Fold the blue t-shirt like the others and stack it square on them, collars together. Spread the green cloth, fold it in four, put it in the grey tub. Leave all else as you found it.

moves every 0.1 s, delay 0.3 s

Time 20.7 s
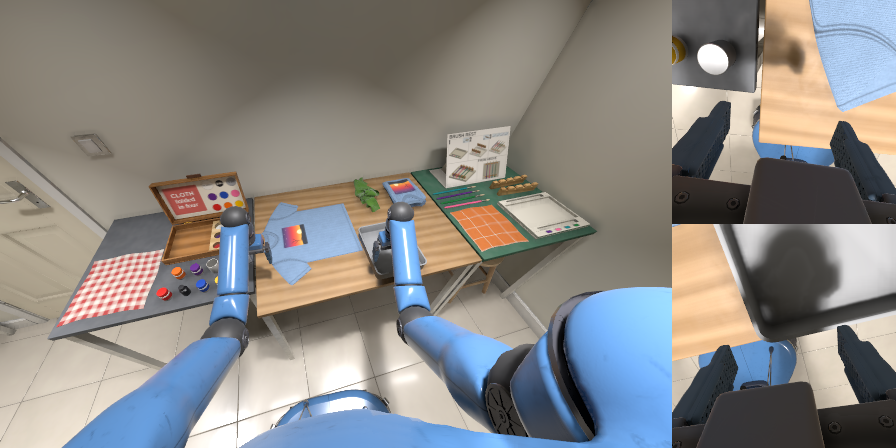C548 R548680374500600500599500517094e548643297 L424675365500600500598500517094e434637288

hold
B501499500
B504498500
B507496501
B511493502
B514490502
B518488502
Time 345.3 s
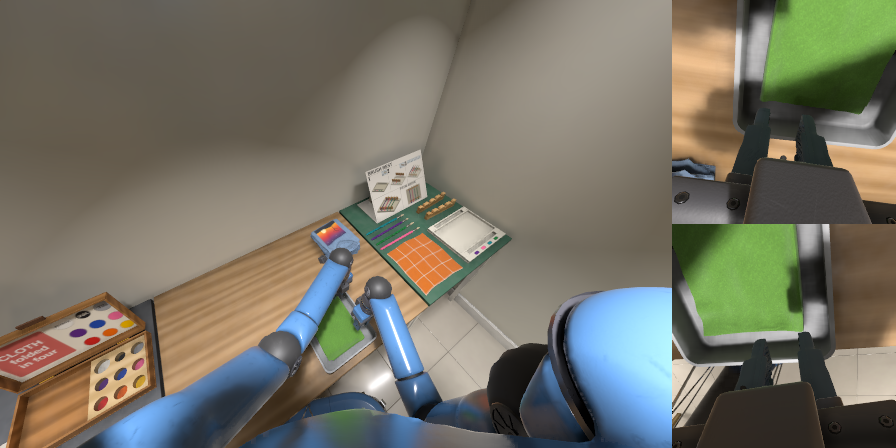C548 R519708321485598491583517554027e549655249 L498708350494600497416493446027e466638282

hold
R501498500501500500507 L499498499500500500507
R502495501501500500515 L497495498501500500515
R504491502503500500500 L493491496502500500500
R506488503505500501520 L489488495502500500522
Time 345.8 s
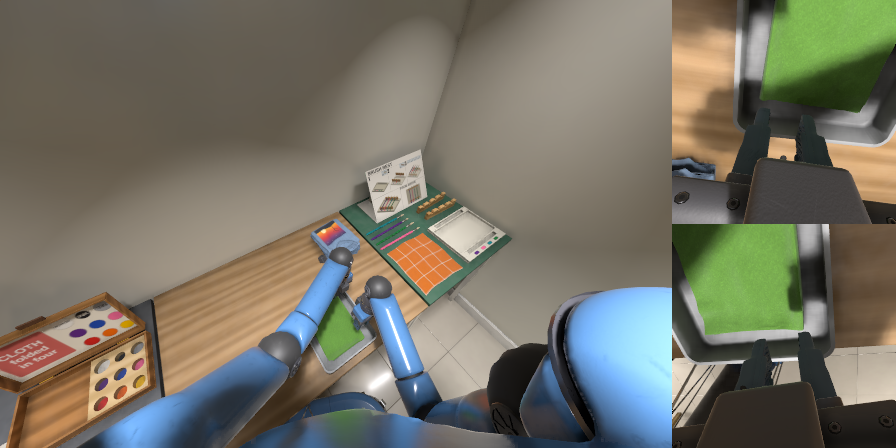C548 R519708321485598491583517554027e549655249 L498708350494600497416493446027e465638281

R507485504506501501500 L486485493503500501500
R508483505506501501507 L483483491504500501508
R509483505506500501500 L481483490504500501500
R510484505507500501505 L480484490504499501505
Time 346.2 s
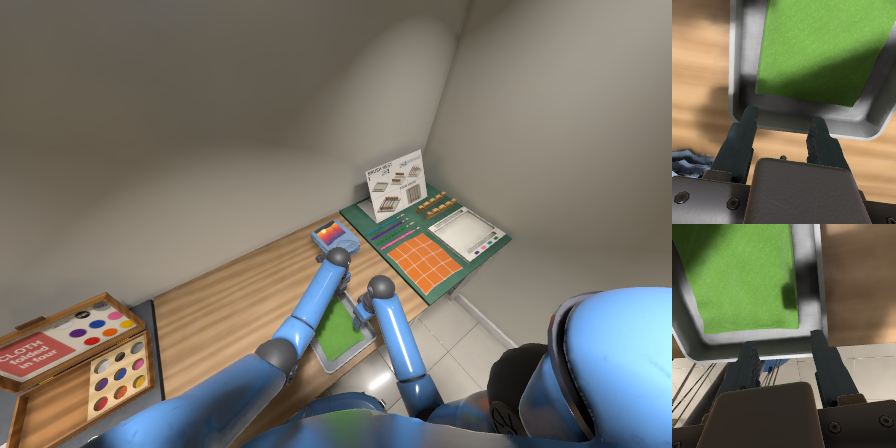C548 R521704322485599496582515554050e549655247 L495704348494600499416494446049e463641277

R511485505507500501500 L479486489504497500500
R512485506506500501504 L478486488504496500504
R512485506506500501500 L476486487504494500500
R512486505506500501505 L474487486504492499505
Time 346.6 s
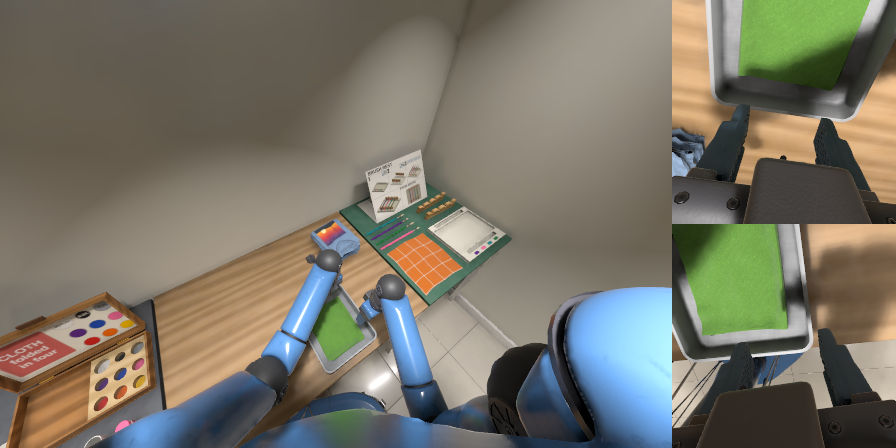C548 R525697324483598505583511555062e549654244 L487696344493600506416497445062e458646269

R513487505506500501500 L473487485505491499500
R513487506506500501505 L472487483505492499505
R513487507506500501500 L470487482505492499500
R514487507506500500504 L469488482504492500504
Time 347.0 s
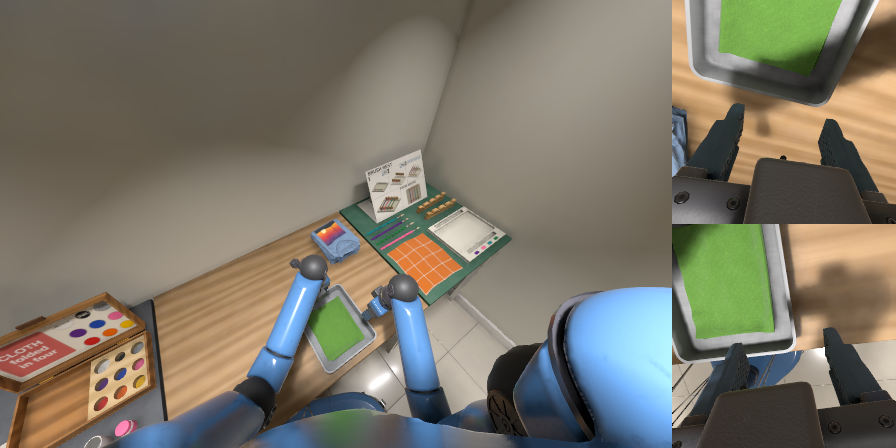C548 R530690327481597515582508556071e549654241 L476690339493599512422502438071e451651260

R515487507506500500500 L468488480504492500500
R516488507506500501505 L466489479505492499505
R517489507506500501500 L464489478505491499500
R517489506506500501505 L464489477504491499505
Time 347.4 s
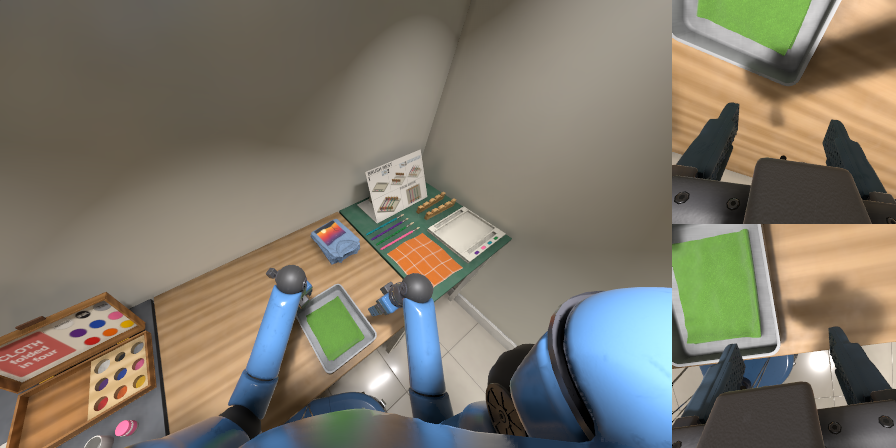C548 R537684330480595524582503557080e547654240 L463684331493598518430508429080e446654249

R515490506505500501500 L467491478504493500500
R513492506504500500504 L471493481504494500504
R509495505503500500500 L479495487503495500500
R506497503502500500500 L487497493
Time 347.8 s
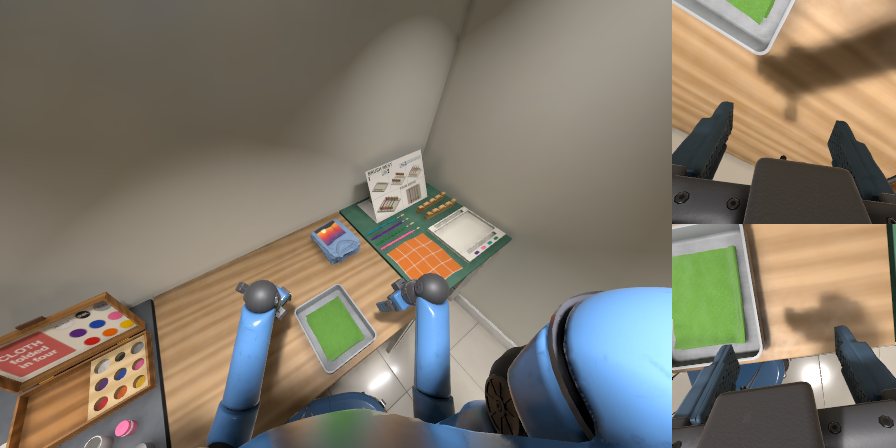C548 R544679333478592532582500557090e546654240 L447679321492597525441515421090e441655235

L494499497
L498500499
R500500500 L499500500500499500500
L500500500
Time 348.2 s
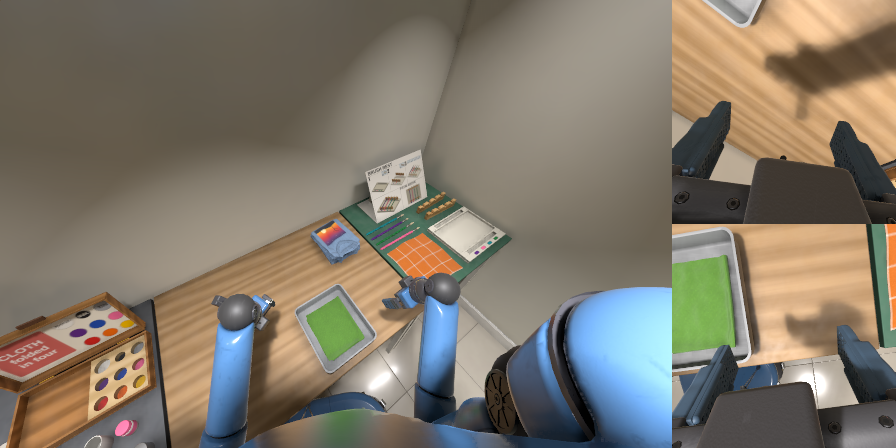C547 R548677335478590537582497557094e545654241 L438677316491595528446519418094e441655227

hold
hold
hold
hold
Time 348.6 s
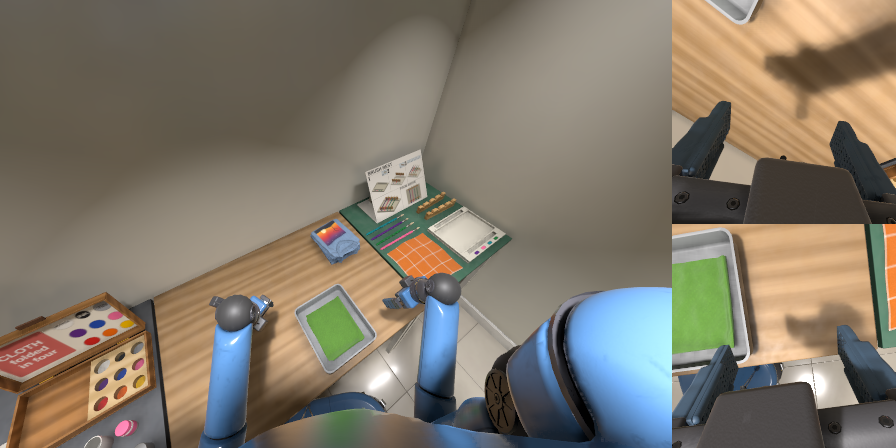C548 R548677334478590537582497557094e545654241 L437677315491595528447519418094e441655226

hold
hold
hold
hold
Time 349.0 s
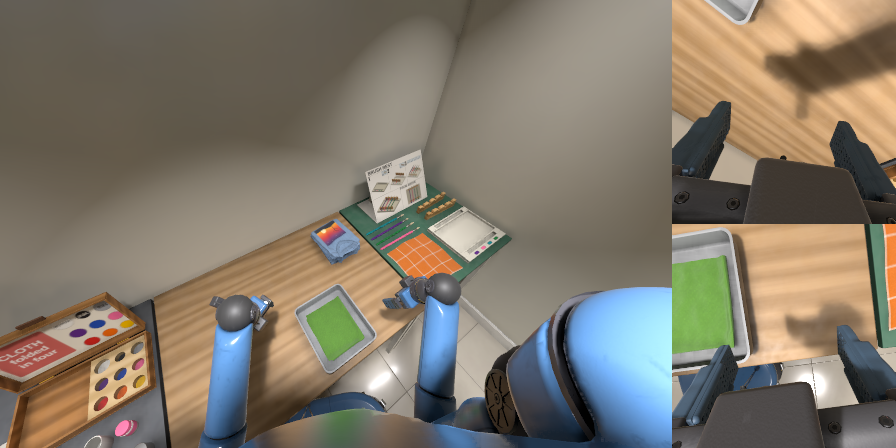C548 R548677334478590537582497557094e545654241 L437677315490595528447519418094e441655226

hold
hold
hold
hold
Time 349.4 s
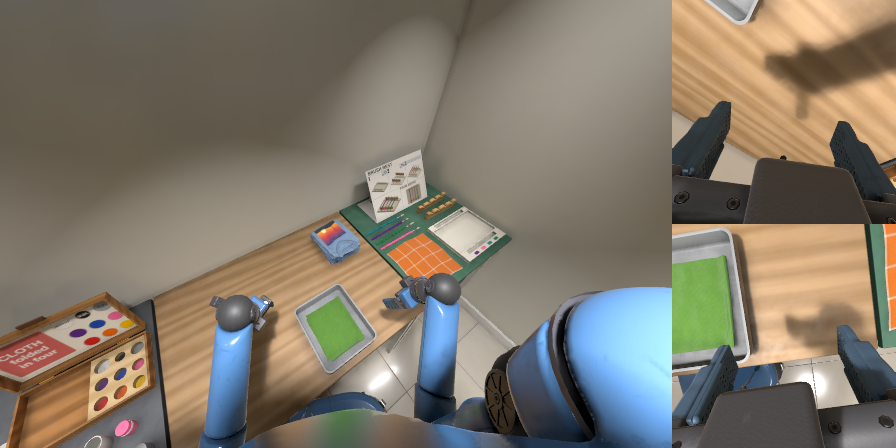C548 R548677334478590537582497557094e545654241 L437677315490595528447519418094e441655226

done
